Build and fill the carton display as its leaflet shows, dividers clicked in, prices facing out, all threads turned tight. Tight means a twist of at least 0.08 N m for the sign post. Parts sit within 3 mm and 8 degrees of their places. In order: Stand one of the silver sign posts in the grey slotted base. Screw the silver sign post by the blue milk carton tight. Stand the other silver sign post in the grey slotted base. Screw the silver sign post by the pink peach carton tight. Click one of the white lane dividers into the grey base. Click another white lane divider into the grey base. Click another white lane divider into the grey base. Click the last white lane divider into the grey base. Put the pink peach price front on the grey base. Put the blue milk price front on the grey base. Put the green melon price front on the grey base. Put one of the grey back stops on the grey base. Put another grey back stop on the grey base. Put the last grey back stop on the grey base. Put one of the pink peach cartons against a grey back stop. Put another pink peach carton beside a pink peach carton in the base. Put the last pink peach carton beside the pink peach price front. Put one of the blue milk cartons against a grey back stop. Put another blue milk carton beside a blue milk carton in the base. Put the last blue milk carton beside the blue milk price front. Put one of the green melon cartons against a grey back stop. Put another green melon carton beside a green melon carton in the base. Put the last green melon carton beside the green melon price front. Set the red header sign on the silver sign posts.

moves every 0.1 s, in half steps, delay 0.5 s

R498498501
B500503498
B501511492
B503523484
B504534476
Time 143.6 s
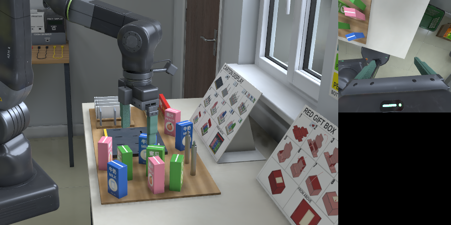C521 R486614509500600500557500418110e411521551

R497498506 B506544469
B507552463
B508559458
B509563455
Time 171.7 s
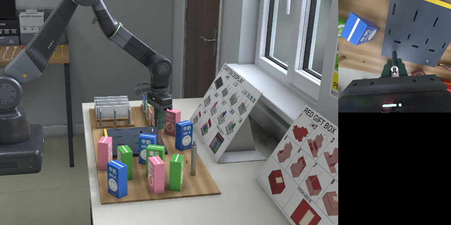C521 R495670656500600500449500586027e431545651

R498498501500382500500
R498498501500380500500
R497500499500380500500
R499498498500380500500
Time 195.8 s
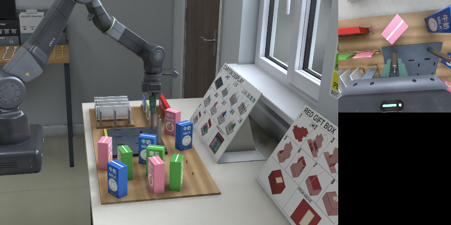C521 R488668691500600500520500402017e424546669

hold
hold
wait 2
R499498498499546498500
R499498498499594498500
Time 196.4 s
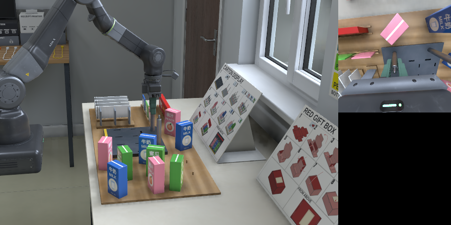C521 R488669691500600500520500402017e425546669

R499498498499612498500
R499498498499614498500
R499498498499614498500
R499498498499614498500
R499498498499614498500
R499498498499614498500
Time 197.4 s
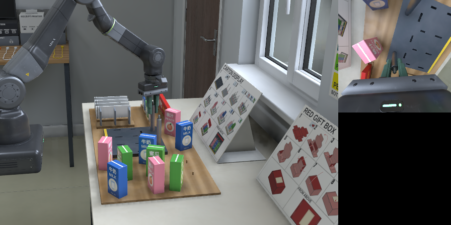C521 R488669691500600500407500463017e424546669

R499498498497566499500
R499498498497524499500
hold
hold
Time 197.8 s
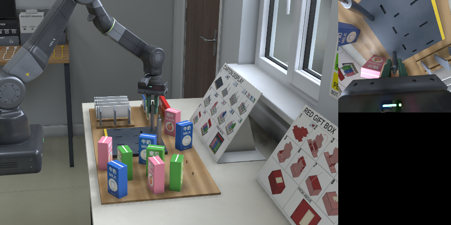C521 R488669691500600500411500545017e424546669

R499498498500500500510
R499498498500500500508
hold
hold
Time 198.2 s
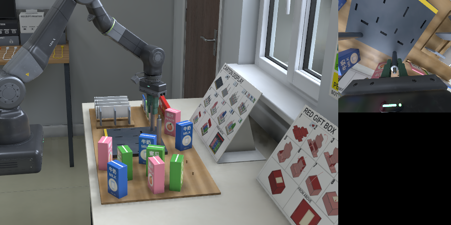C521 R488669691500600500428500570017e424546669

hold
hold
R499500498500492500500
R499500498500452500500
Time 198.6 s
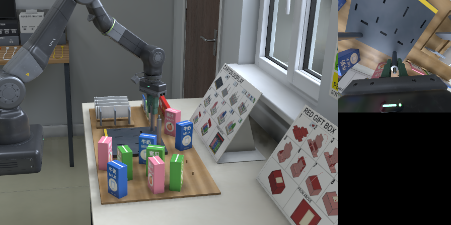C521 R488669691500600500428500570024e424546669

R499498498500406500500
R496498497500384500500
R497498499500380500500
R499498498500380500500
R499498498500380500500
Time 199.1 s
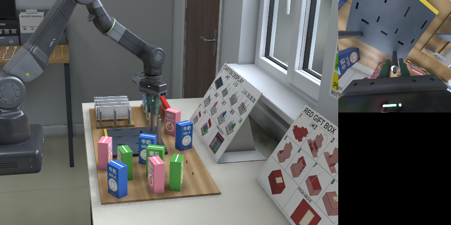C521 R488669691500600500419500558025e425546669

R499498498500380500500
R499498498500380500500
R499500498500380500500
R499500498500378500500
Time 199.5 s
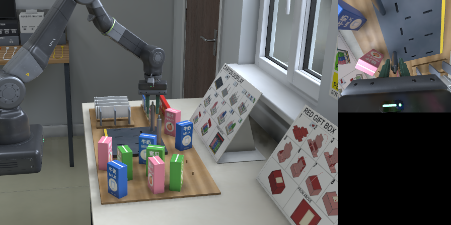C521 R488669691500600500403500475025e424546669

R497498499498378501500
R497498499498380501500
R499498498500380500500
R499498498500380500500
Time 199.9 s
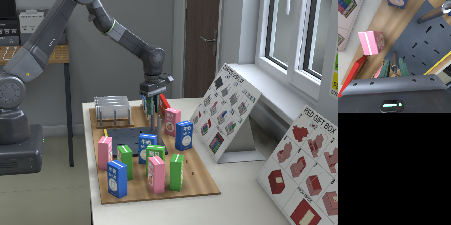C521 R488669691500600500459500409025e424546669

R498498497500380500500
R497498499500380500500
R499498498500380500500
R499498498500380500500
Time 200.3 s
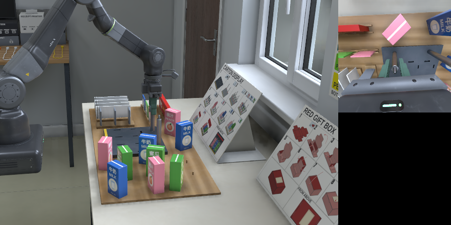C521 R488669691500600499536499407025e424546669

R499500498500380500500
R497500499500380500500
R497498499500380500500
R499498498500380500500
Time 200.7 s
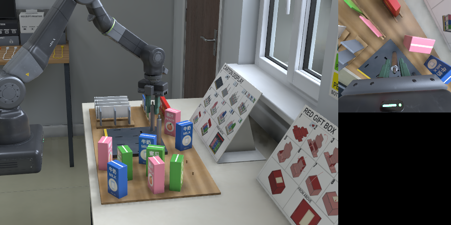C521 R488669691500600500595500470025e424546669

R499498498500378500500
R499498498500378500500
R499498498500380500500
R499498498500388500500
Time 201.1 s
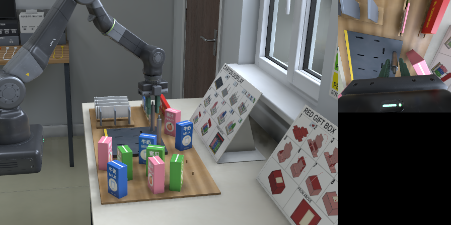C521 R488669691500600500577500564025e424546669

R497498499500430500500
R497498499500474500500
hold
hold
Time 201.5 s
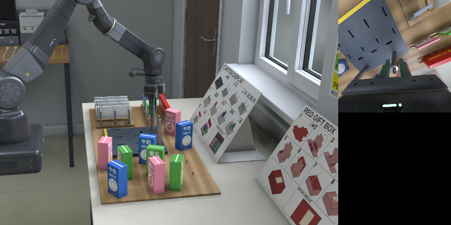C521 R488669691500600500497500600025e425546669

R499500498500502500484
hold
hold
hold
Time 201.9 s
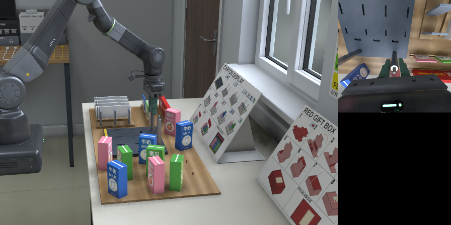C521 R488669691500600499466500594025e424546669

R499498498500508500500
R499498498502550499500
R499498498502594499500
R499498498500616500500
R497498499499620498500
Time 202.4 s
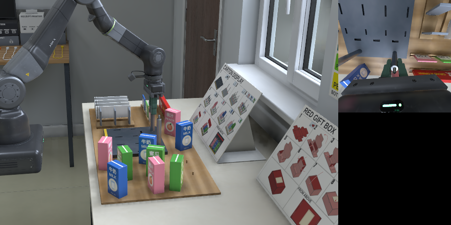C521 R488669691500600499467500594017e425546669

R497498499499620498500
R499498498500620500500
R499498498499620498500
R499498498499620498500
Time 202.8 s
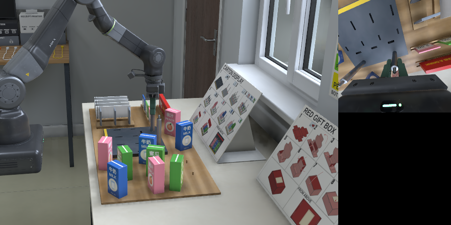C521 R488669691500600500524500597017e425546669

R500498500499620498500
R500498500499620498500
R500498500499620498500
R500498500499622498500
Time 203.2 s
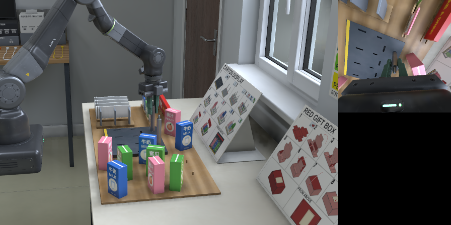C521 R488669691500600500585500552017e425546669

R500498500499622498500
R500498500500620500500
R500498500500620500500
R502498499500620500500
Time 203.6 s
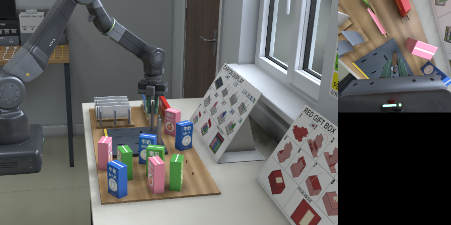C521 R488669691500600500594500466017e425546669

R502498499500620500500
R501498497500620500500
R501498497500620500500
R501498497500620500500
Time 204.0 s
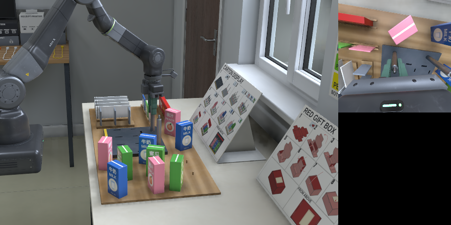C521 R488669691500600500521500402017e425546669

R501498497500620500500
R501498497500622500500
R501498497500622500500
R501498497500620500500
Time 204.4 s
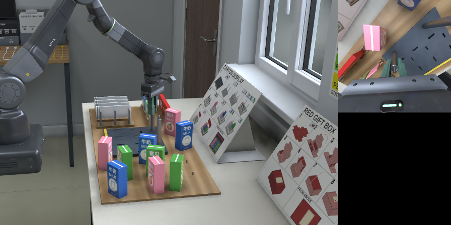C521 R488669691500600500437500422017e425546669

R498498497500620500500
R498498497500612500500
R498498497500570500500
R498498497500526500500
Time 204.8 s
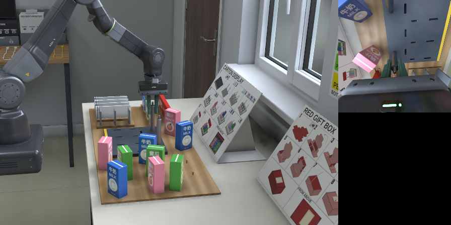C521 R488669691500600500400500501017e425546669

hold
hold
R498498497500500500510
R498498497500500500508
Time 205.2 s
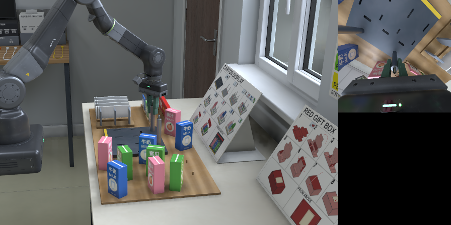C521 R488669691500600500427500568017e425546669

hold
hold
R499498498500490500500
R500498500500450500500
R499500498500406500500
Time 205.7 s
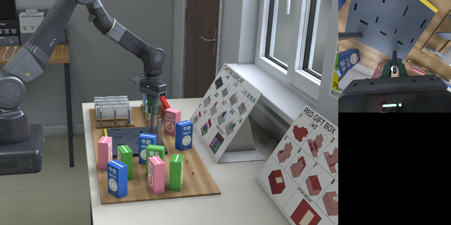C521 R488669691500600500429500570021e425546669

R497500499500384500500
R497498499500380500500
R499498498500380500500
R499498498500380500500
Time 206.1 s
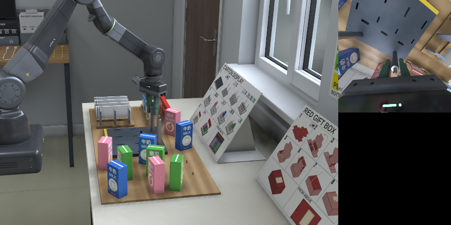C521 R488669691500600500419500558025e425546669

R499498498500380500500
R497498499500378500500
R497498499500378500500
R499498498500380500500
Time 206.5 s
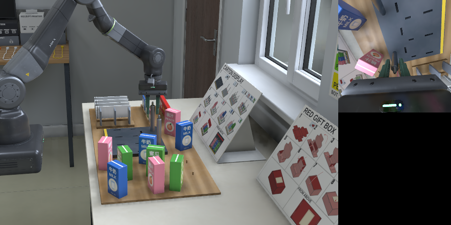C521 R488669691500600500403500475025e425546669

R499498498500380500500
R499498498500380500500
R499498498500380500500
R499500498500380500500
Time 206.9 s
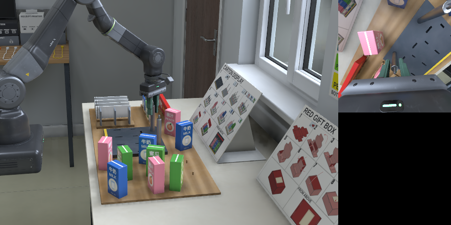C521 R488669691500600500460500408025e425546669

R499500498498380501500
R497498499498380501500
R497498499500380500500
R499498498500380500500
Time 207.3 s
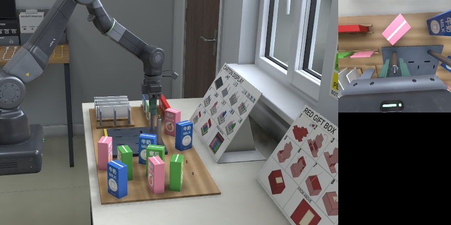C521 R488669691500600500546500411025e425546669

R498498497500380500500
R499498498500380500500
R499498498500380500500
R499498498500378500500
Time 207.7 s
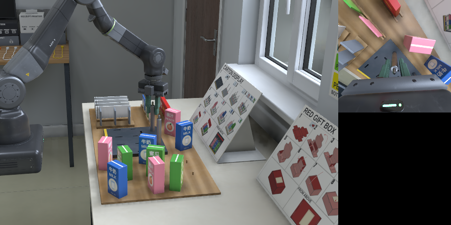C521 R488669691500600500598500480025e425546669

R497500499500378500500
R497498499500380500500
R499498498500380500500
R499498498500388500500
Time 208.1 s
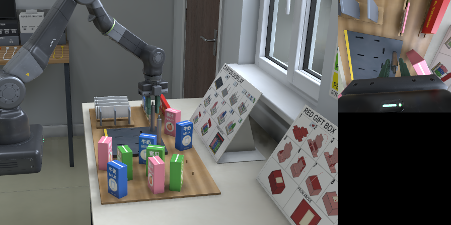C521 R488669691500600500583500555025e425546669

R499500498500430500500
R497498499500474500500
hold
R499498498
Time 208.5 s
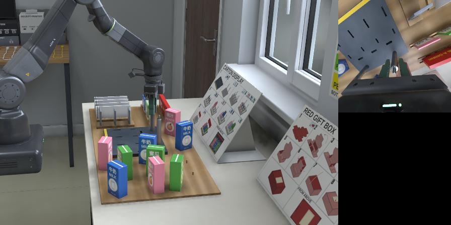C521 R488669691500600499497501600025e425546669

hold
hold
hold
R498498497
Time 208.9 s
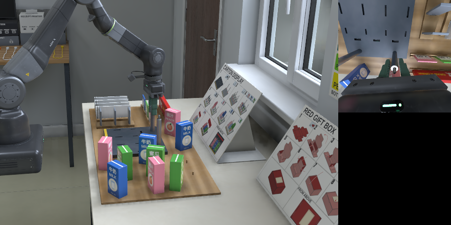C521 R488669691500600499466501594025e425546669

hold
hold
hold
R499498498500500500483
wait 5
R499500498500526500500
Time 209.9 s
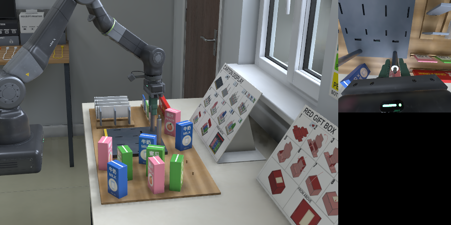C521 R488669691500600499466501594025e425546669

R499500498500574500500
R499500498500608500500
R499500498500620500500
R499500498500620500500
R499500498499620498500
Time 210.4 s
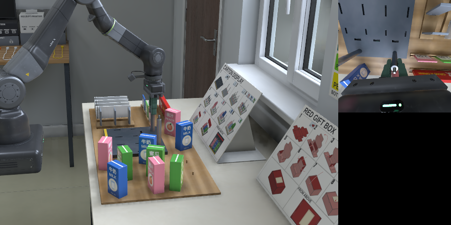C521 R488669691500600499468500595017e425546669

R499500498499620498500
R499500498501620497500
R499500498499620498500
R501500497500620500500
